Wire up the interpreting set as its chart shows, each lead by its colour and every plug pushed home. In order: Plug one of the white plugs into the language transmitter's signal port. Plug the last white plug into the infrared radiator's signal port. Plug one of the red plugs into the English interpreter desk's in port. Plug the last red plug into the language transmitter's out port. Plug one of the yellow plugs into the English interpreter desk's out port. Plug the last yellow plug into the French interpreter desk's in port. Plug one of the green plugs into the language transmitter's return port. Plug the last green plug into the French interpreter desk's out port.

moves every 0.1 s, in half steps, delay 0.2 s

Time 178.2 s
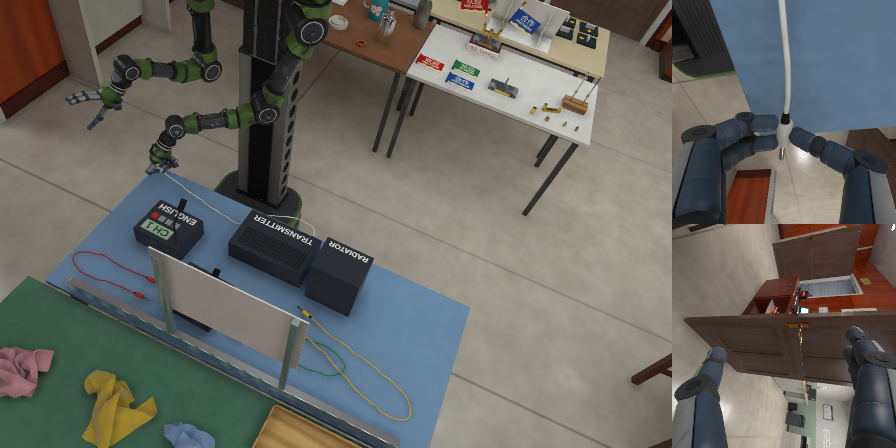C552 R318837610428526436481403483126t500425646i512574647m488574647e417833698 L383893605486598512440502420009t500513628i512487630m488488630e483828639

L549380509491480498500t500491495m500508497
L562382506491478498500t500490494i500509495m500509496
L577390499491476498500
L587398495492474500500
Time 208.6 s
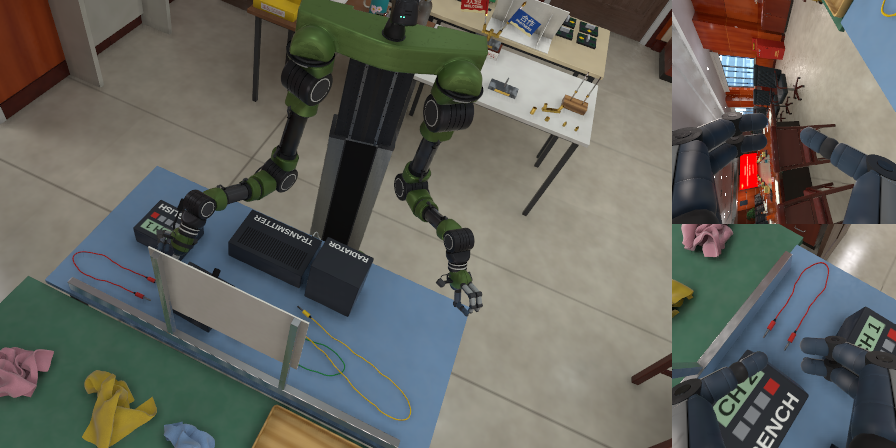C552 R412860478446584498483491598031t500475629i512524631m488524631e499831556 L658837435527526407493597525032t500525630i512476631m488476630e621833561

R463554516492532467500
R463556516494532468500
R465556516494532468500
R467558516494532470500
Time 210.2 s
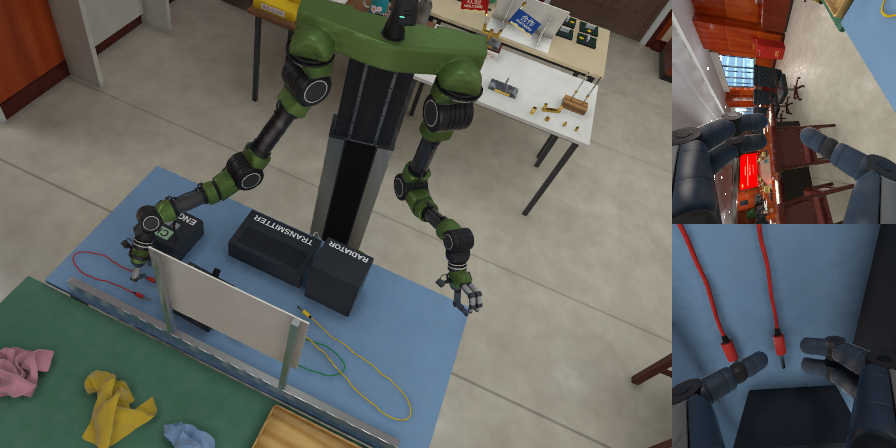C552 R396898487506600500542497591031t500475629i512524631m488524631e472819546 L658837435527526407493597525032t500525630i512476631m488476630e621833561

hold
hold
hold
R502498500
R504496498
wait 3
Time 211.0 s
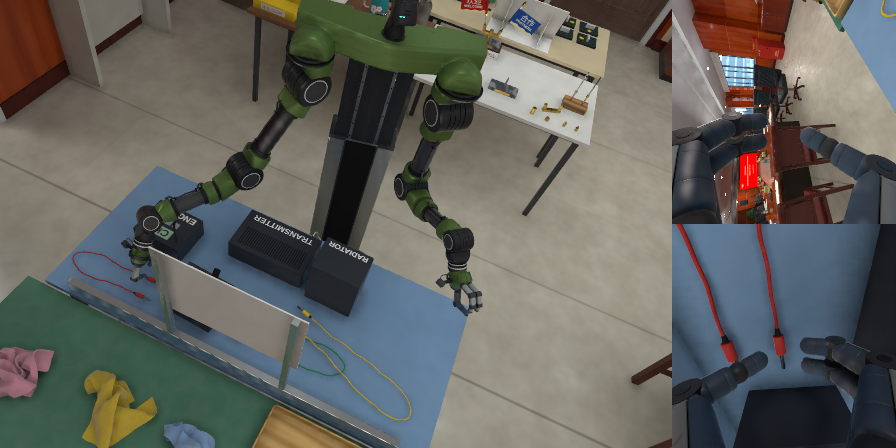C552 R396898486506600501542497591031t500475629i512524631m488524631e472819545 L658837435527526407493597525032t500525630i512476631m488476630e621833561

R504508498500498500500
R506520494498496500500
R511532491498494500500
R511538491498494502500
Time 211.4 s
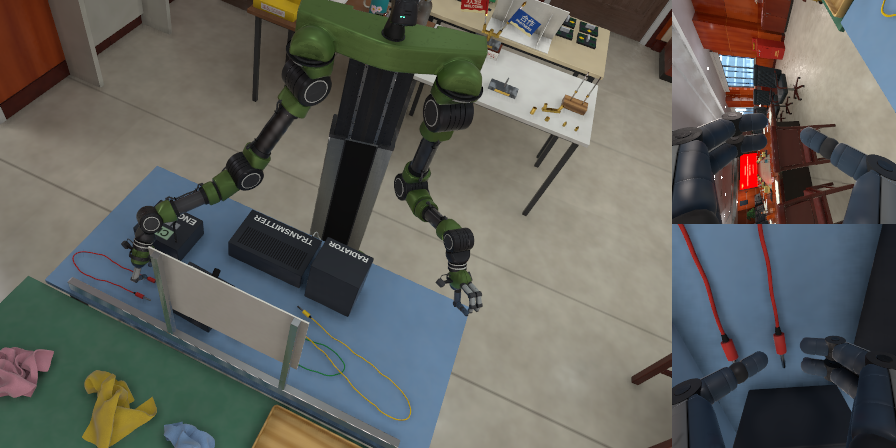C552 R397899486506600501541497591031t500475629i512524631m488524631e471819545 L658837435527526407493597525032t500525630i512476631m488476630e621833561

R509538493
R506536496
R502530500
R502524502500500500500
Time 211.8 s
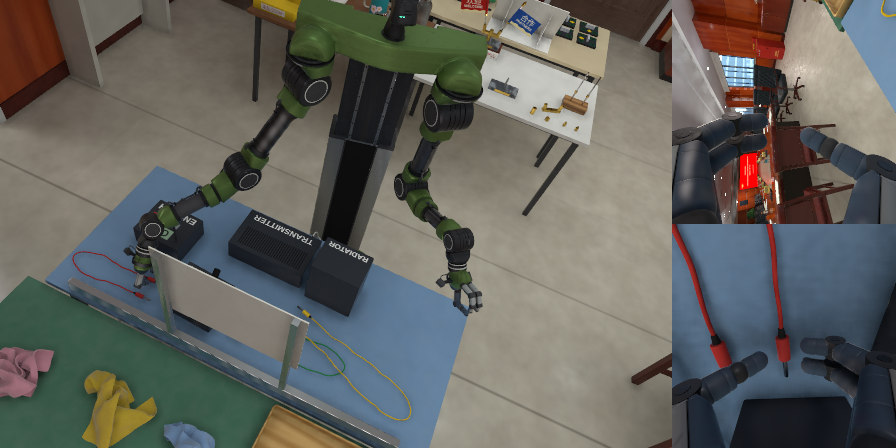C552 R398906484506600500538498592031t500475629i512524631m488524631e469817543 L658837435527526407493597525032t500525630i512476631m488476630e621833561

R502514502
hold
R504506504
Rt500498502
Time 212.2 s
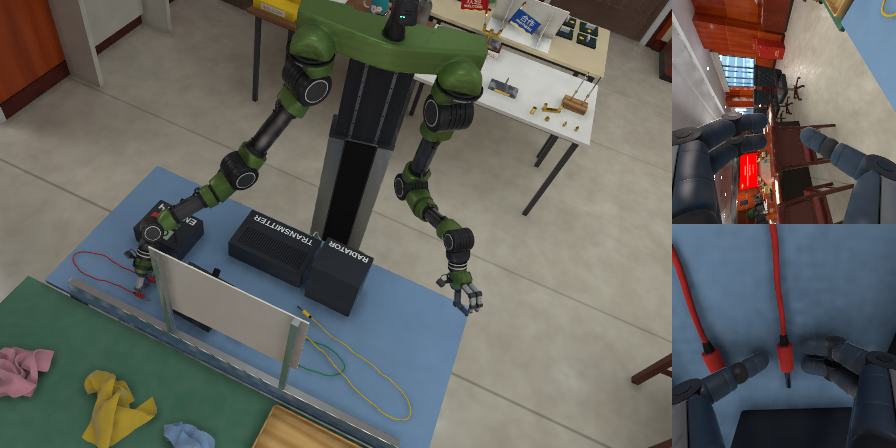C552 R398909484505600500538498592030t500476628i512524631m488524631e467815542 L658837435527526407493597525032t500525630i512476631m488476630e621833561

hold
Rt500502502i500496500m500496500
Rt500503501i500495500m500495500
Rt500504501i500495500m500495500
Rt500504501i500495500m500495500
Rt500504501i500495500m500495500
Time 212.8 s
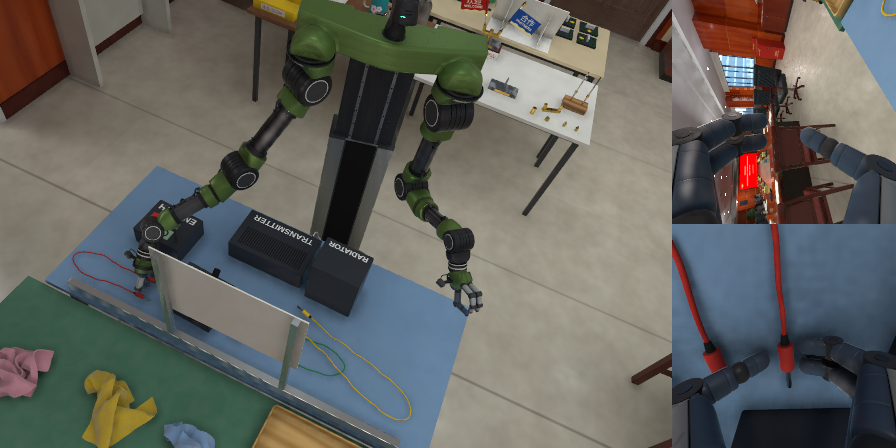C552 R398909484505600499538499592025t500479629i512520631m488520631e468816542 L658837435527526407493597525032t500525630i512476631m488476630e621833561

Rt500504501i500495500m500495500
Rt500504501i500495500m500495500
Rt500504501i500495500m500495500
Rt500499501i500499500m500499500
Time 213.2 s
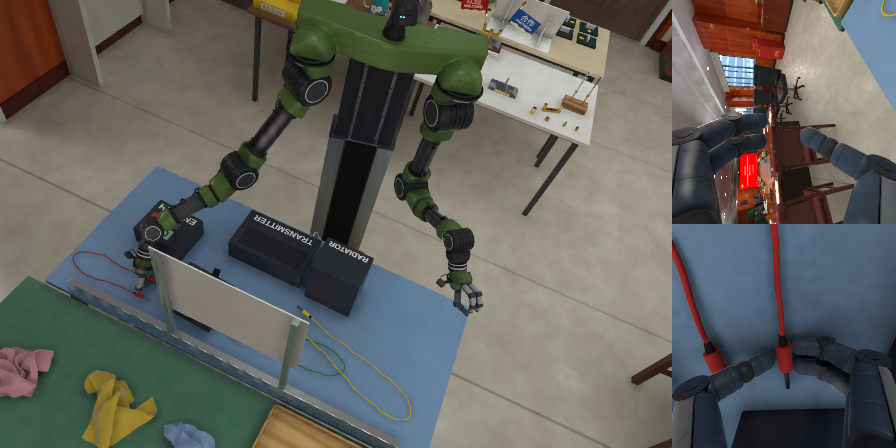C552 R397909484505600500538498592014t500484628i512515631m488515631e467816542 L658837435527526407493597525032t500525630i512476631m488476630e621833561

Rt500501500i500499499m500499499
Rt500503499i500498498m500497498
Rt500503499
Rt500503499i500497499
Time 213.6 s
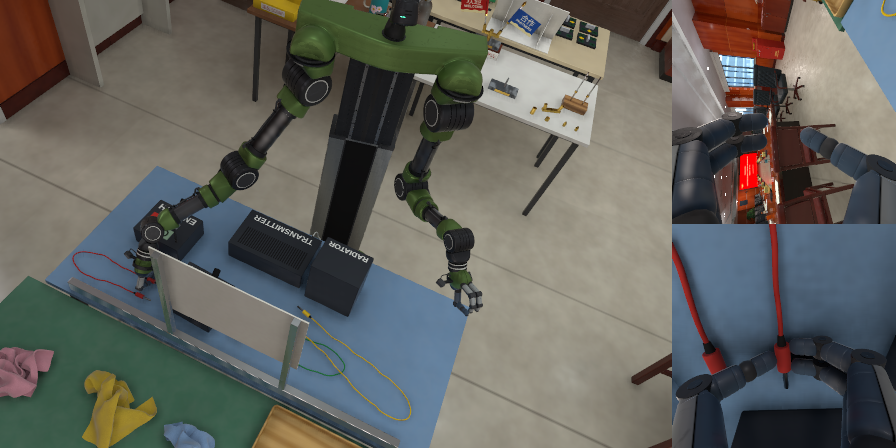C552 R398909484505600500538498592012t500485628i512513631m488513631e467816542 L658837435527526407493597525032t500525630i512476631m488476630e621833561

Ri500497499
R504502504
R504494504
R504484504
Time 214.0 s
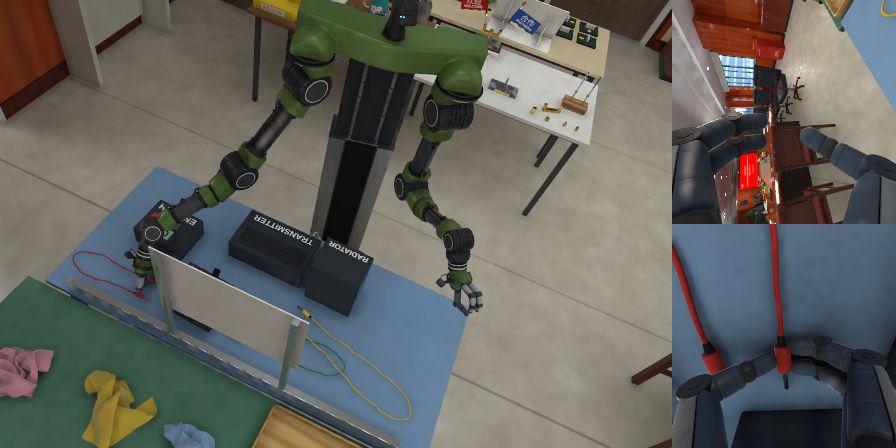C552 R398909484505600500538498592011t500485628i512513630m488513631e467815542 L658837435527526407493597525032t500525630i512476631m488476630e621833561

R504472502
R502464500
R504464502
R502468502
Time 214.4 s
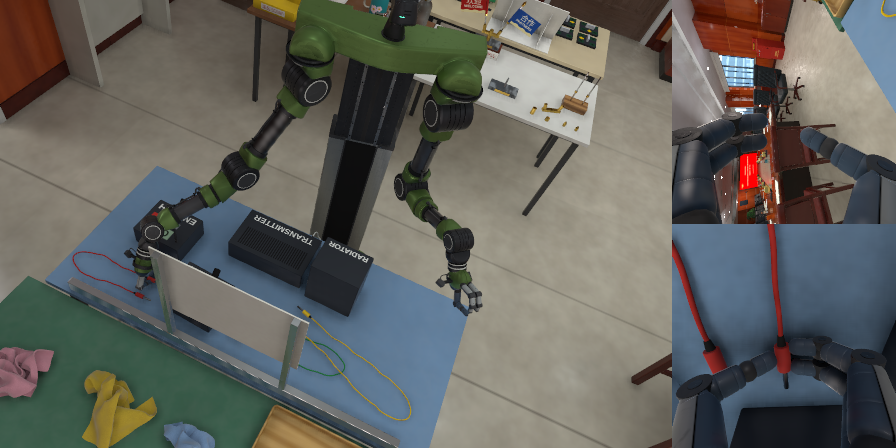C552 R398906484506600500538498592011t500485628i512513630m488513630e470817543 L658837435527526407493597525032t500525630i512476631m488476630e621833561

hold
R502490502
hold
hold
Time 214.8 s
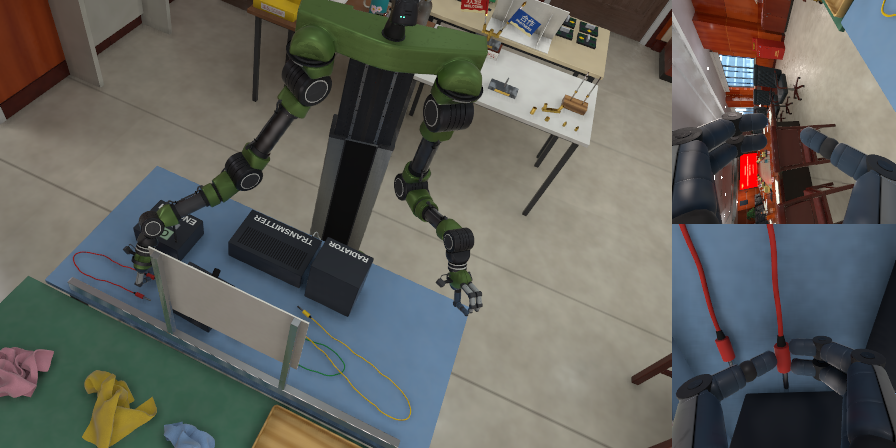C552 R398902484506600500538498592011t500485629i512513630m488513630e471818544 L658837435527526407493597525032t500525630i512476631m488476630e621833561

hold
R502484502500498500500t500506497i500495498m500495498
R500468502502494502500t500510494i500492496m500492496
R499448508505486508500t500511494
R497434516511476513500i500492496m500492496
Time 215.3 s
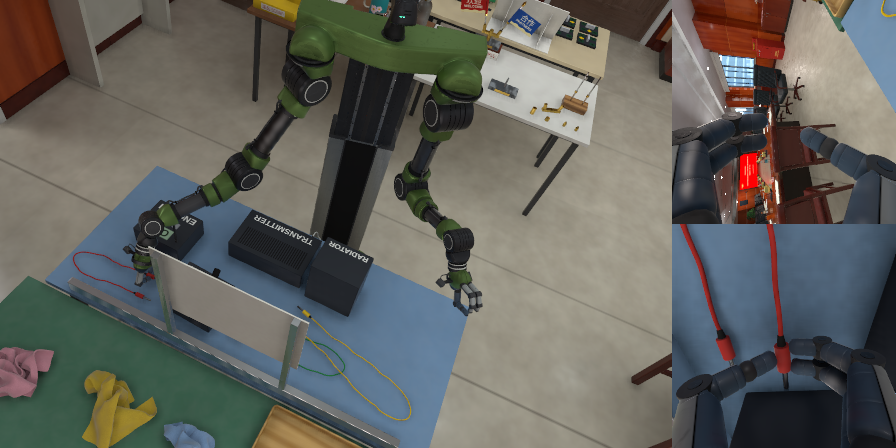C552 R398901484506600500538498593010t500485628i512513630m488513630e472819544 L658837435527526407493597525032t500525630i512476631m488476630e621833561

R496422528519462521500
R495418538524454526500
R495418546528448528500
R494420554528446528500
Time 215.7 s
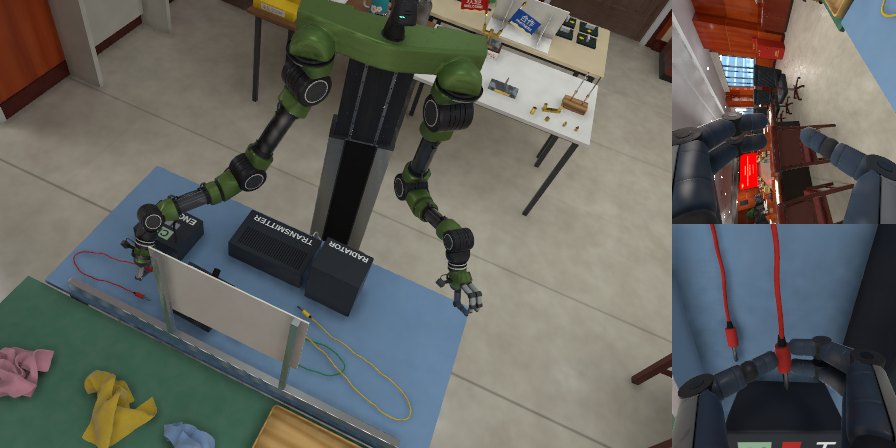C552 R397889487496600508522493597009t500486628i512512630m488512630e476822547 L658837435527526407493597525032t500525630i512476631m488476630e621833561

R492418560528444528500
R492418566528444528500
R491420572530444528500
R493422576530444528500
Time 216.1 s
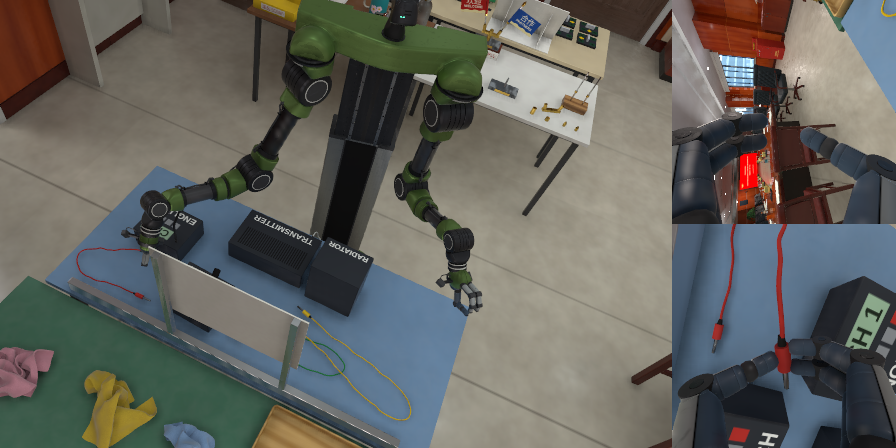C552 R395875497474595519492478597009t500487628i512512630m488512630e482825550 L658837435527526407493597525032t500525630i512476631m488476630e621833561

R493426580530444528500
R492428584530444526500
R492430588530444526500
R492432592530444524500
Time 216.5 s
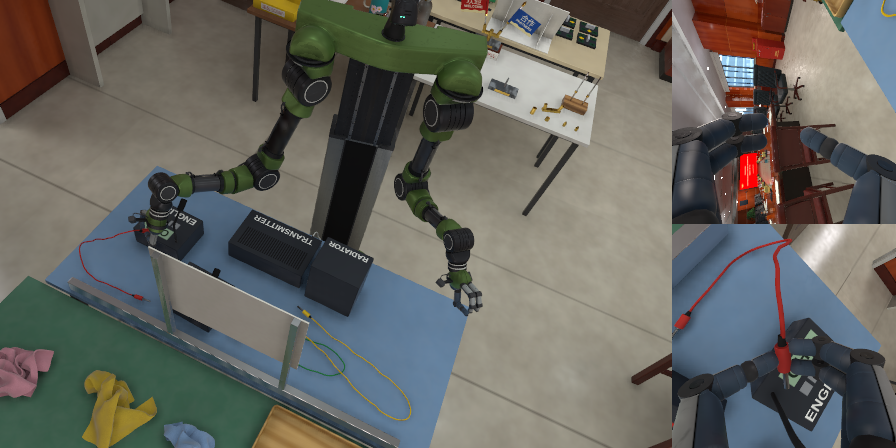C552 R393861510450584522466458584009t500487628i512513630m488512630e488828556 L658837435527526407493597525032t500525630i512476631m488476630e621833561

R493436596533444522500
R493438600533444522500
R493440602533444522500
R495442604535444522500
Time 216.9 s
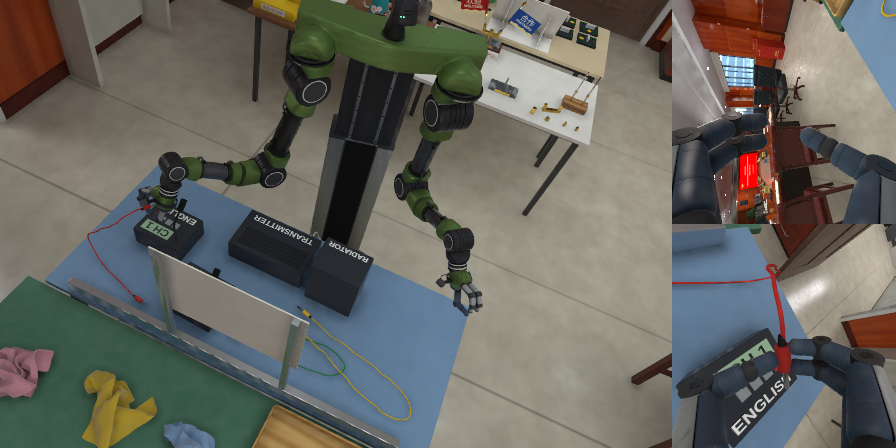C552 R391849526432572515448438560009t500487628i512512630m488512630e493830562 L658837435527526407493597525032t500525630i512476631m488476630e621833561

R499446606535444520500
R501448606537444521500
R503452604537444519500
R505454603537444517500
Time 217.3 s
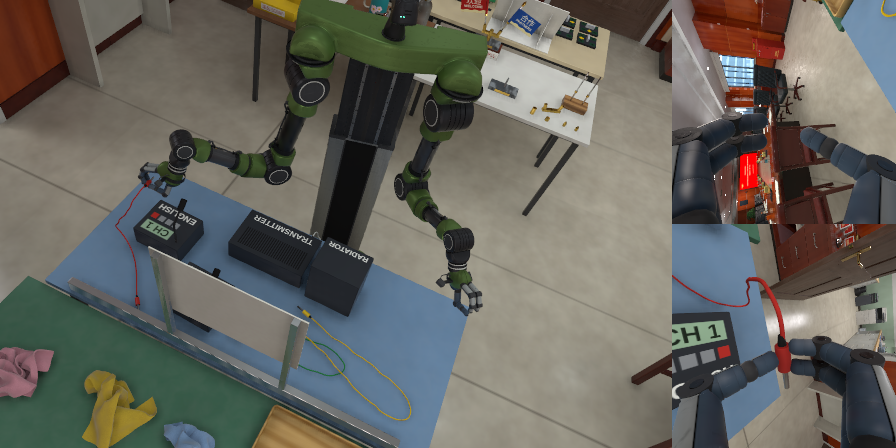C552 R390839544420560503442422526009t500487628i512512630m488512630e499832567 L658837435527526407493597525032t500525630i512476631m488476630e621833561

R507458601539444515500
R509464599539446513500
R514470593541446509500
R516476589542446505500
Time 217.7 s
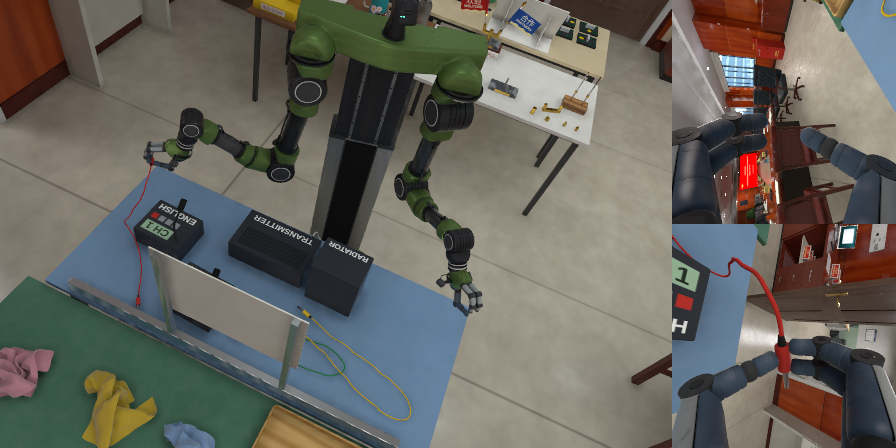C552 R390831561416553487448415488009t500487628i512512630m488512630e501832570 L658837435527526407493597525032t500525630i512476631m488476630e621833561

R520484584542446501500
R523490580542446499500
R525496574542446495500
R527500568543446493500
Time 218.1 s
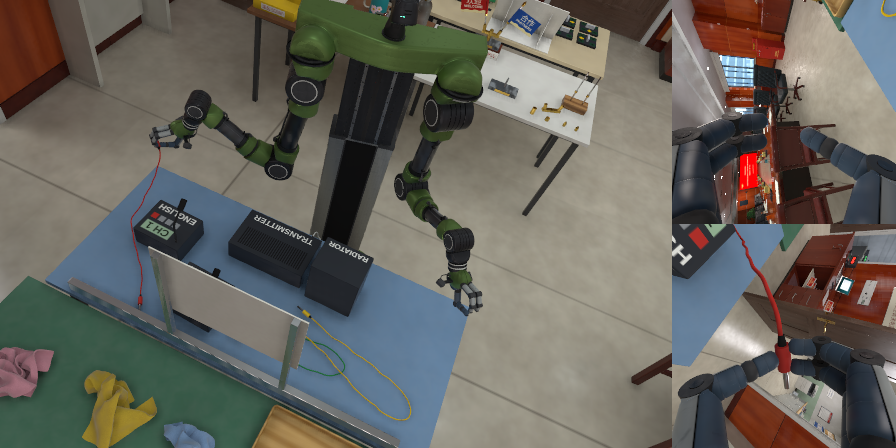C552 R393828576422556473461421452009t500487628i512513630m488512630e500832573 L658837435527526407493597525032t500525630i512476631m488476630e621833561

R528506562541446489500
R530512556539444487500
R531520548537444484500
R533528540535444484500
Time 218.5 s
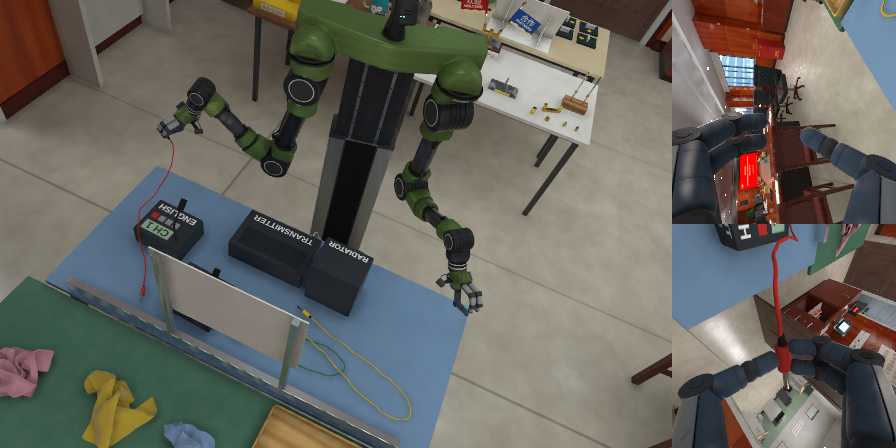C552 R398828588435567464479438424009t500487628i512513631m488512630e496831576 L658837435527526407493597525032t500525630i512476631m488476630e621833561

R536538531533442482500
R539546521531442480500
R542560507527440480500
R545574491523440480500
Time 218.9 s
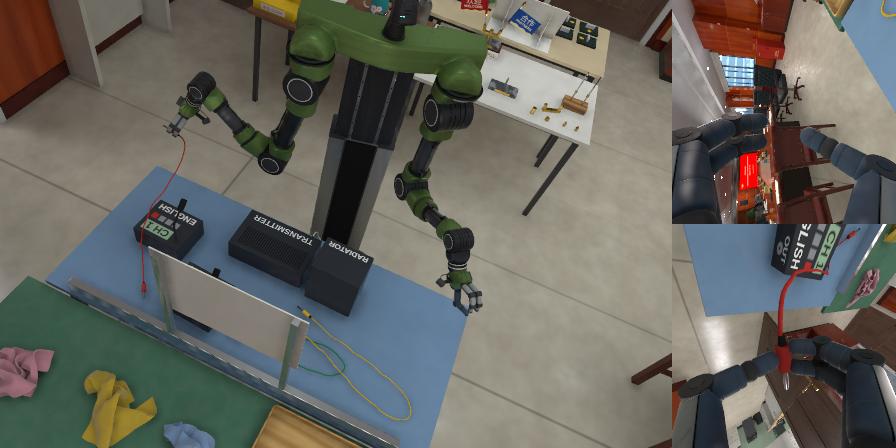C552 R404834594456581460503457410009t500487628i512513631m488512630e496831577 L658837435527526407493597525032t500525630i512476631m488476630e621833561

R548588475521438479500
R551598463517440479500
R549604455515440481500
R548606447513444481500
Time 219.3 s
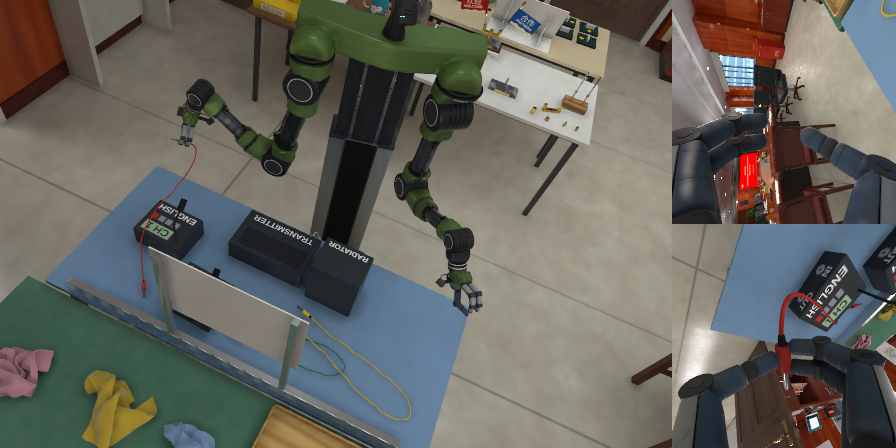C552 R412848592482590461532468411009t500487628i512513631m488512630e502832574 L658837435527526407493597525032t500525630i512476631m488476630e621833561

R546606443511446483500
R544606439509448483500t500509495i500491495
R542606437507448484500
R538600438507450488500
